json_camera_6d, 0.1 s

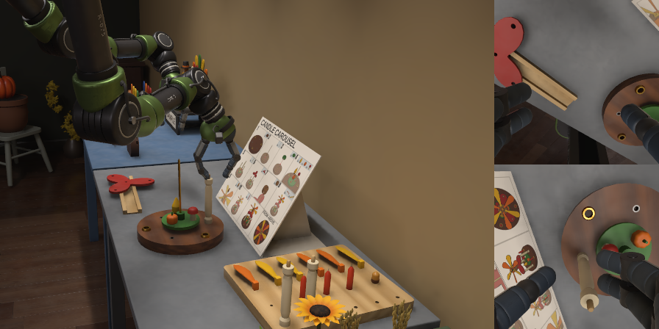R -81 20 1460, -6 95 32, -98 0 -19, 34, tips 0 -26 146, 12 25 146, -12 25 147. L -236 -127 1723, -9 98 20, 79 19 -58, 75, tips 0 47 145, 12 -46 147, -12 -45 147. Base. Camera 685, 3 -95 -32
{"right": {"position": [-0.081, 0.020, 1.460], "rotation": [0.182, 0.324, -0.929, -0.981, 0.001, -0.192], "gripper": 0.034, "thumb": [0.000, -0.026, 0.146], "index": [0.012, 0.025, 0.146], "middle": [-0.012, 0.025, 0.147]}, "left": {"position": [-0.236, -0.127, 1.723], "rotation": [0.605, -0.108, 0.789, 0.791, 0.194, -0.581], "gripper": 0.075, "thumb": [0.000, 0.047, 0.145], "index": [0.012, -0.046, 0.147], "middle": [-0.012, -0.045, 0.147]}, "base": [0.000, 0.000, 0.000]}

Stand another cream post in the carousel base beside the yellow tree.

{"right": {"position": [-0.051, 0.037, 1.410], "rotation": [0.019, 0.314, -0.949, -0.998, -0.053, -0.037], "gripper": 0.034, "thumb": [0.000, -0.027, 0.145], "index": [0.012, 0.025, 0.146], "middle": [-0.012, 0.025, 0.147]}, "left": {"position": [-0.235, -0.127, 1.723], "rotation": [0.605, -0.108, 0.788, 0.791, 0.193, -0.581], "gripper": 0.076, "thumb": [0.000, 0.047, 0.145], "index": [0.012, -0.046, 0.147], "middle": [-0.012, -0.045, 0.147]}, "base": [0.000, 0.000, 0.000]}
